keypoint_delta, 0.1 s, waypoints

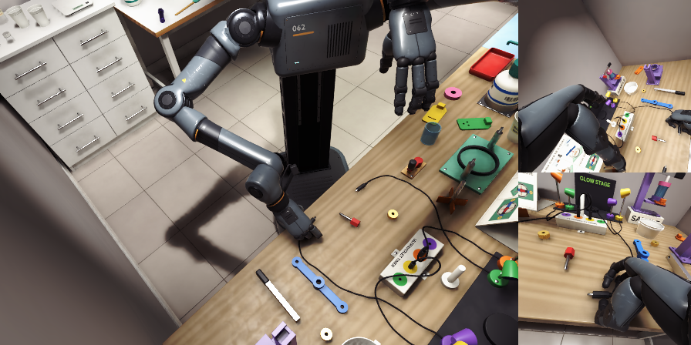R 43 913 471, 32 92 24, 45 8 -89, 10, tips 18 28 107, 26 65 108, 6 44 75, -13 40 67. L 206 449 515, 0 100 0, -11 0 99, 96, tips 17 13 122, 29 -106 123, 6 -107 125, -18 -107 121. Base. Camera 911, -9 80 59, 99 12 0

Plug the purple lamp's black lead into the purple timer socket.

R500503500502499495497499506t499504501i500494500m500500499r500500500 L500501499501500499501500499 B500500500
